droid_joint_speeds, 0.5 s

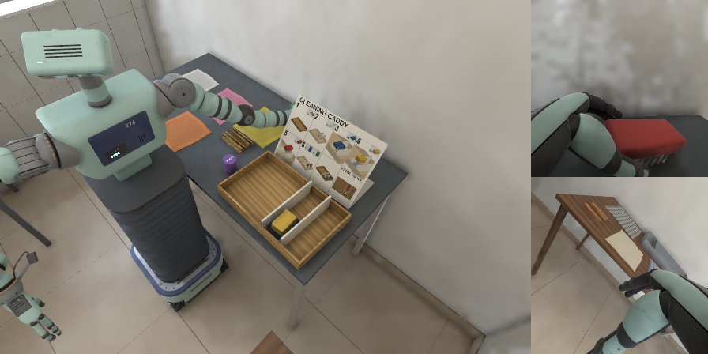R joints -41 94 33 126 81 -53 53, 365 -424 1003, 0 0 -100, 100 0 0, 81, tips 13 -10 103, 18 89 104, 3 90 105. L joints 21 43 81 28 78 -39 -6, 364 808 835, 89 -2 -45, -2 -100 0, 68, tips 13 1 104, 18 -79 105, 3 -80 105. Torso joints 288. Base. Camera 908 -165 1858, -45 43 -78, 69 72 0

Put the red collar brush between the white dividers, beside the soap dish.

[0.00, 0.00, 0.00, 0.00, 0.00, 0.00, 0.00, 0.00, 0.000, 0.000, 0.000, 0.000, 0.000, 0.000, 0.000, 0.000, 0.000, 0.00, 0.00, 0.00, 0.00, 0.00, 0.00, 0.00, 0.64, 0.002, -0.046, -0.004, -0.001, 0.037, -0.003, -0.001, 0.027, -0.002, 0.000, 0.000, 0.000, 0.000]
